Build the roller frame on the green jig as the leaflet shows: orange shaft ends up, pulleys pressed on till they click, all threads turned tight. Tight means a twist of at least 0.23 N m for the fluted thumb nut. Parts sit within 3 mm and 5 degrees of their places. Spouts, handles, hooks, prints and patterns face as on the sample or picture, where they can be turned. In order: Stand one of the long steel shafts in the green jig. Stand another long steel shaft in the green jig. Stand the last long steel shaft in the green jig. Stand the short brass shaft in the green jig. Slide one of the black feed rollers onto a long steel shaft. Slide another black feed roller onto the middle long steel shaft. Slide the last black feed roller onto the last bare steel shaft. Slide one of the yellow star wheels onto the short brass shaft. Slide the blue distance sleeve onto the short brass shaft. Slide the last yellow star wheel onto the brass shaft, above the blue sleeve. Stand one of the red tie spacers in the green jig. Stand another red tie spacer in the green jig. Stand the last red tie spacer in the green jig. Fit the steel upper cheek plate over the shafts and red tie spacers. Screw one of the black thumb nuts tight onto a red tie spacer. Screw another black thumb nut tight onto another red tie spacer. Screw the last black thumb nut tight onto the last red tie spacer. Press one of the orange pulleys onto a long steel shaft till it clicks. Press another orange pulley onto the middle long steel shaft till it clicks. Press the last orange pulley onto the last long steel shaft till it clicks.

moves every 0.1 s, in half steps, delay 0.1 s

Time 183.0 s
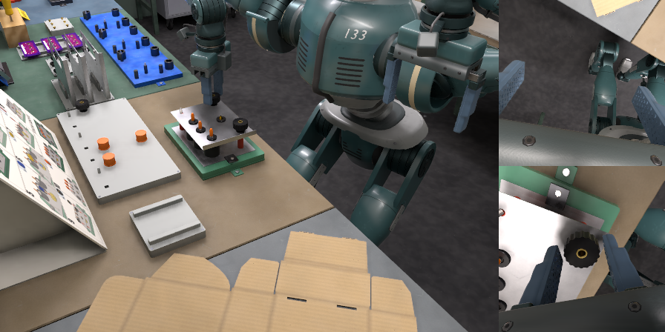C537 R479645512501600500533500594042e448579580 L566598413501600500430501571110e634576414

R500500500500384500500
R500500500500384500500
R500500500500386500500e496510500
R500500500500386500500
R500500500500386500500
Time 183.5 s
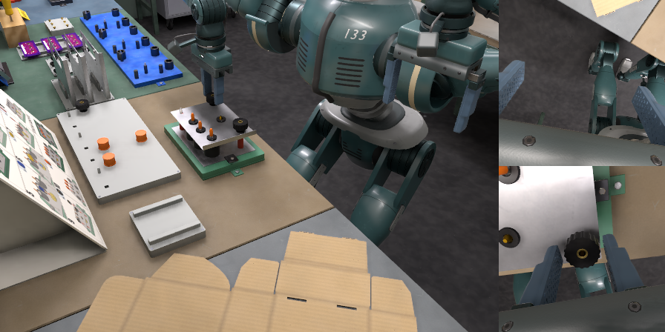C537 R479645512500600500435500576042e447582580 L566598413501600500430501571110e634576414

R500500500498384499500e498510504
R498500499498384499500
R500500500500386500500
R500500500500386500500
R500500500500384500500e497508496
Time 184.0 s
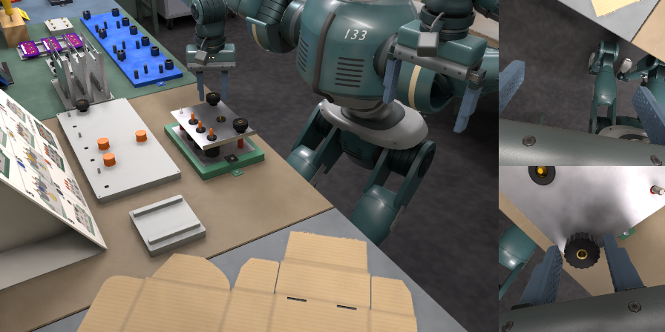C537 R479645512501600500402501482042e446585580 L566598413501600500430501571110e634577414

R500500500500384500500
R500500500500386500500
R500500500500386500500e497508501
R500500500500384500500
R500500500500386500500
